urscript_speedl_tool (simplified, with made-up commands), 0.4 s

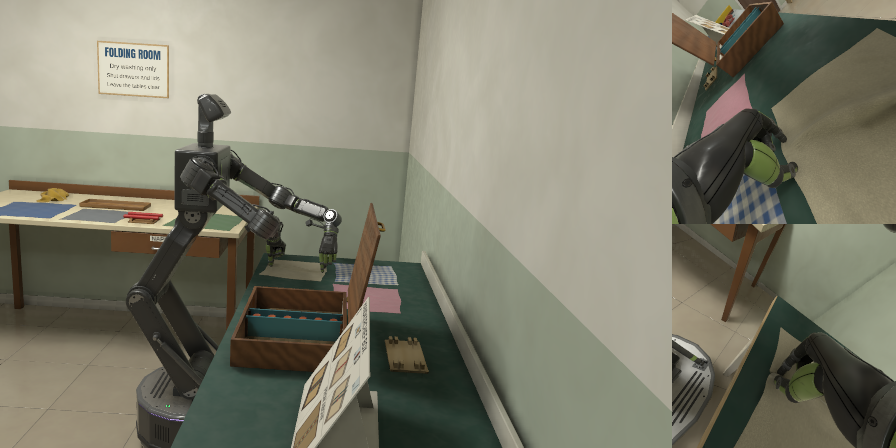R -231 763 2427, 0 100 -2, 12 2 99, 0, tips 16 39 123, 17 53 124, 7 45 63, -10 43 56, -22 42 51. L -6 757 2389, 0 100 2, 12 -2 99, 21, tips 15 -22 124, 15 -73 125, 7 -44 71, -10 -40 66, -21 -39 59. Base. Camera 777, 1 23 97, 100 -6 0

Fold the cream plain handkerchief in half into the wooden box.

right: speedl(in_tool([0.000, 0.000, 0.000, 0.00, 0.00, 0.00]), a=5)
right: rq_move(255)
right: set_thumb([0.000, 0.000, 0.000])
right: set_index([0.000, 0.000, 0.000])
right: set_middle([0.000, 0.000, 0.000])
right: set_ring([0.000, 0.000, 0.000])
right: set_little([0.000, 0.000, 0.000])
left: speedl(in_tool([0.000, 0.003, -0.002, 0.02, 0.00, 0.00]), a=5)
left: rq_move(197)
left: set_thumb([0.000, 0.000, 0.000])
left: set_index([0.000, 0.000, 0.000])
left: set_middle([0.000, 0.000, 0.000])
left: set_ring([0.000, 0.000, 0.000])
left: set_little([0.000, 0.000, 0.000])
set_base([0.000, 0.000, 0.000])
